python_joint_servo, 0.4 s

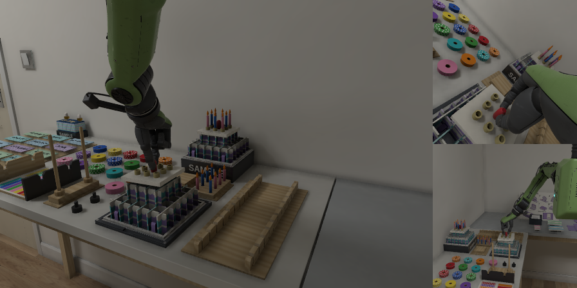R joints -51 96 121 -23 83, 374 -348 129, 4 -2 -100, 96 26 3, 2, tips 15 35 124, 16 60 125, 7 45 63, -10 44 55. Torso joints 841. Base. Camera -161 -729 367, 88 37 -29, 39 -92 0
arm.servo_j([-0.887, 1.678, 2.120, -0.410, 1.452])
arm.gripper.move(0.002)
arm.move_thumb(0.015, 0.035, 0.124)
arm.move_index(0.016, 0.060, 0.125)
arm.move_middle(0.007, 0.045, 0.063)
arm.move_ring(-0.010, 0.044, 0.055)
torso.move(0.841)
base.move(0.000, 0.000, 0.000)

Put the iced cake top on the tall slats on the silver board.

arm.servo_j([-0.887, 1.681, 2.125, -0.415, 1.455])
arm.gripper.move(0.000)
arm.move_thumb(0.016, 0.043, 0.122)
arm.move_index(0.017, 0.051, 0.123)
torso.move(0.831)
